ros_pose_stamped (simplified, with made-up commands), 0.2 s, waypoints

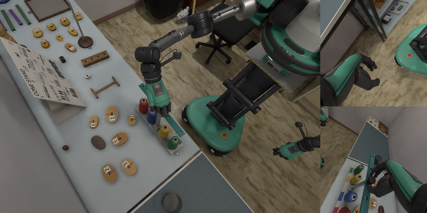R 616 -153 1060, -1 0 -100, 25 97 0, 32, tips 15 24 124, 24 71 125, 6 70 125, -10 40 66, -21 39 59. L 118 364 716, -33 7 -94, -91 24 33, 30, tips 15 -24 124, 24 -69 125, 7 -69 126, -10 -40 66, -22 -39 59. Base. Camera 835 40 1698, -31 -28 -91, -78 62 7
right_pose: {position: {x: 0.6156, y: -0.1534, z: 1.0597}, orientation: {x: -0.125, y: -0.992, z: -0.001, w: 0.004}}
right_gripper: {position: 0.0319}
right_thumb: {thumb_x: 0.0149, thumb_y: 0.0237, thumb_z: 0.1241}
right_index: {index_x: 0.0241, index_y: 0.0708, index_z: 0.1253}
right_middle: {middle_x: 0.0059, middle_y: 0.0704, middle_z: 0.1249}
right_ring: {ring_x: -0.0097, ring_y: 0.0402, ring_z: 0.0657}
right_little: {little_x: -0.0214, little_y: 0.0390, little_z: 0.0591}
left_pose: {position: {x: 0.1181, y: 0.3642, z: 0.7162}, orientation: {x: 0.601, y: -0.781, z: -0.131, w: 0.108}}
left_gripper: {position: 0.0304}
left_thumb: {thumb_x: 0.0150, thumb_y: -0.0239, thumb_z: 0.1244}
left_index: {index_x: 0.0239, index_y: -0.0693, index_z: 0.1254}
left_middle: {middle_x: 0.0066, middle_y: -0.0693, middle_z: 0.1255}
left_ring: {ring_x: -0.0098, ring_y: -0.0405, ring_z: 0.0662}
left_little: {little_x: -0.0217, little_y: -0.0393, little_z: 0.0592}
base: {forward: 0.0000, left: 0.0000, turn_left: 0.000}

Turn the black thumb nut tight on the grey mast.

right_pose: {position: {x: 0.6158, y: -0.1533, z: 1.0593}, orientation: {x: -0.144, y: -0.990, z: -0.001, w: 0.004}}
right_gripper: {position: 0.0244}
right_thumb: {thumb_x: 0.0149, thumb_y: 0.0277, thumb_z: 0.1241}
right_index: {index_x: 0.0241, index_y: 0.0658, index_z: 0.1253}
right_middle: {middle_x: 0.0059, middle_y: 0.0664, middle_z: 0.1249}
right_ring: {ring_x: -0.0098, ring_y: 0.0402, ring_z: 0.0653}
right_little: {little_x: -0.0211, little_y: 0.0390, little_z: 0.0592}
left_gripper: {position: 0.0308}
left_thumb: {thumb_x: 0.0148, thumb_y: -0.0240, thumb_z: 0.1244}
left_middle: {middle_x: 0.0066, middle_y: -0.0694, middle_z: 0.1255}
left_ring: {ring_x: -0.0098, ring_y: -0.0405, ring_z: 0.0659}
left_little: {little_x: -0.0215, little_y: -0.0393, little_z: 0.0593}
base: {forward: 0.0000, left: -0.0002, turn_left: 0.000}
